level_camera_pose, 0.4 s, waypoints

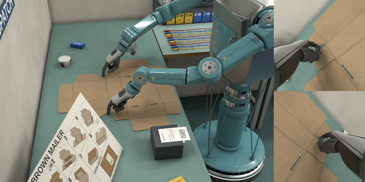R -129 979 1503, 8 100 2, -98 8 -16, 0, tips 33 78 94, 28 111 121, 6 40 64. L -77 979 1166, 8 100 2, 98 -8 16, 0, tips 33 -78 94, 29 -110 121, 5 -41 64. Base. Camera 1753, -1 59 81, 100 1 0
R468745626508600502402508484000t500500500i500500500m500500500 L481745542508600502598492516000t500500500i500500500m500500500 B500500500

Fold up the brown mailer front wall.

R468745626509600502402509484000t501500501i502498501 L481745544509600501598491516000i501501501
